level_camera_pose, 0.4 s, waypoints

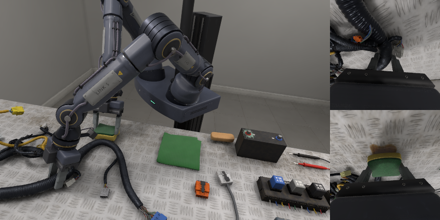R -196 504 577, -7 91 -40, 99 0 -16, 76. L -291 518 353, -28 91 -31, 74 0 -67, 36. Camera 541, 4 56 83, 100 -8 0
R451626394493591460599500484076 L427629338472591469574500433036

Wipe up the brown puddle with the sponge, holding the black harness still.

R452630397493591460599500484075 L427629338472591468575500434026
